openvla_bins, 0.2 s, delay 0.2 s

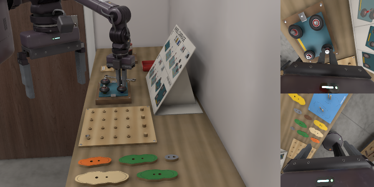R -181 -19 711, 2 92 39, -77 26 -59, 110. L -79 -44 1390, 2 92 39, 93 13 -34, 12. Base. Camera 571, -2 -92 -39

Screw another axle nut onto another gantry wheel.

128 128 128 128 128 128 255 128 128 128 130 203 161 23 128 128 128
